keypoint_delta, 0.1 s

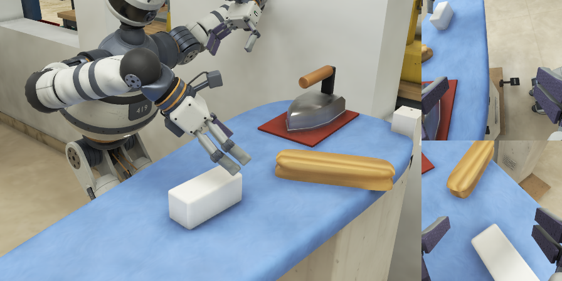R 42 413 796, 70 71 8, 13 -2 -99, 117. L 42 360 1270, -38 66 -65, -75 19 63, 120. Camera 514, 0 44 90, 100 1 0

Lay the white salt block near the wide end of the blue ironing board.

R455493470475504520506507517 L500500500500500500500500500
